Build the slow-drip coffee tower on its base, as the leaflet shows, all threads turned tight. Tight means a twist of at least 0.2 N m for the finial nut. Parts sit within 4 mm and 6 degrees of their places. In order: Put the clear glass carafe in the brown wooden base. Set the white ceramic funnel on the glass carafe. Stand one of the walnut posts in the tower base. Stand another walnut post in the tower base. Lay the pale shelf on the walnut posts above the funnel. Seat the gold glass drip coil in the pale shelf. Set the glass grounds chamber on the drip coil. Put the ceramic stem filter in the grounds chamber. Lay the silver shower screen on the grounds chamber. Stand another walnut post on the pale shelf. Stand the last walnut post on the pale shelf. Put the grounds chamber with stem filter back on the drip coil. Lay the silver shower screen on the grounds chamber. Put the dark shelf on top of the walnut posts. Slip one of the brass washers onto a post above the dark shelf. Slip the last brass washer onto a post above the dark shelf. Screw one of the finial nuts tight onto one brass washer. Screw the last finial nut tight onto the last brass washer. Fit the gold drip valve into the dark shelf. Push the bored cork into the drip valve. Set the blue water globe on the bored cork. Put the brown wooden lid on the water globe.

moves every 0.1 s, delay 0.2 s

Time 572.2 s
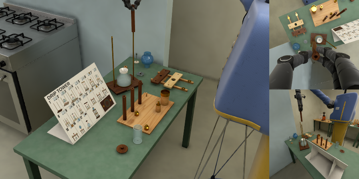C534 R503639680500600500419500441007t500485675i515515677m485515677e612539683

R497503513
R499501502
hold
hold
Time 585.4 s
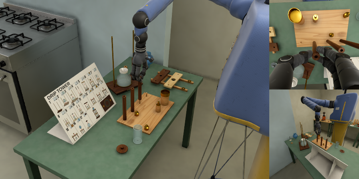C534 R514727620499600499441499419007t500486675i515515677m485516677e581602693

R485447510500501499500t500512495m500489496
R482448513500502499500
R481450516501503500500t500513494m500489496e506473496
R481451517501504500500e505474495
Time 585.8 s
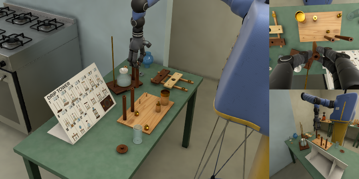C534 R509706624500600499440499420007t500486675i515515677m485516677e585589693

R482451518500504500500e506473494
R483453519500505499500e506461489
R483453521501506500500e506446481
R482452522501506500500e507440475
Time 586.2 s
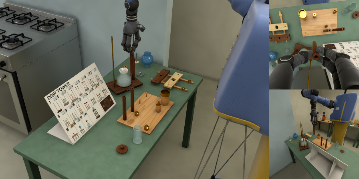C534 R501685632500600499436499423007t500486675i515515677m485516677e588577691

R483451523501506500500e507454479
R484451525501506500500e506464482
R483454527501507500500e503466480
R482454527501507500500e500472481
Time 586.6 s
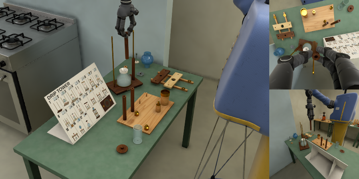C534 R493665642500600500429500430007t500486675i515515677m485516677e591555682

R480456526501506500500e495482483
R477458526501505500500e489485481
R471464526501505500500e481481471
R466471524501505500500e473484467
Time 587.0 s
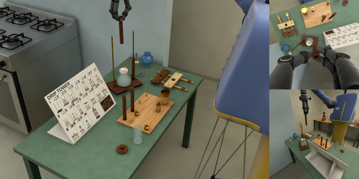C534 R485647655500600500423500436007t500486675i515515677m485516677e592542675

R469485517501504500500e471497475
R475498510e475507486
R487503505
R497501501
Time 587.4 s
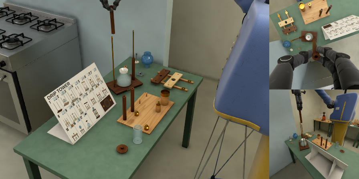C534 R472637664501600499419500441007t500486675i515515677m485516677e583536663

hold
R501498497
R500499497
R501500494
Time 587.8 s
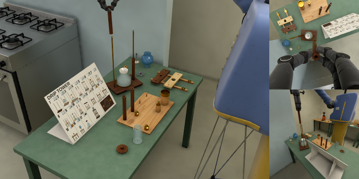C534 R470638665500600500419500442007t500486675i515515677m485516677e581537662

R503501492
R504503491
R504504492
R503503495
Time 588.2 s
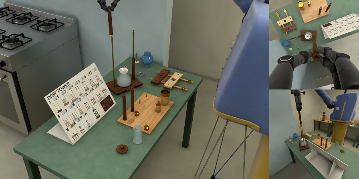C534 R470639663500600500419500441007t500486675i515515677m485516677e581538662

hold
hold
hold
hold
R501501498
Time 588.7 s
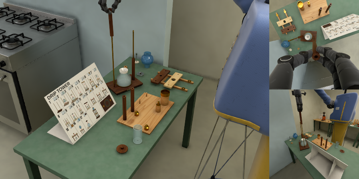C534 R471640662500600500419500441007t500486675i515515677m485516677e581538663

R501503499
R501503499
R500503498
R500503498
R501502498
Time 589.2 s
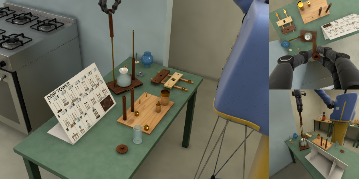C534 R471642662500600500419500441007t500486675i515515677m485516677e581539664

hold
hold
hold
R502508499499501502500
